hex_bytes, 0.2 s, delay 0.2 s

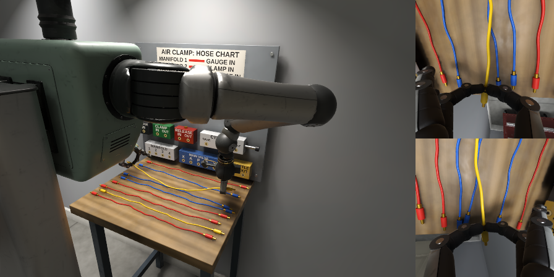R 85 533 789, 5 97 23, 19 -24 95, 1, tips 0 -11 129, 23 91 139, 0 7 131, -23 91 139. L -353 548 996, 12 98 17, -57 20 -79, 1, tips 0 11 129, 23 -91 138, 0 -8 131, -23 -91 138. Base. Camera 604, 1 37 93, 100 -3 0

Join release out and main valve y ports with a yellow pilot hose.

8E27DB6F5791887591FFF80080080080080F7ED80080080080080F7ED8CA8766D78458759F0FFF800800800800800800800800800800800800800800800
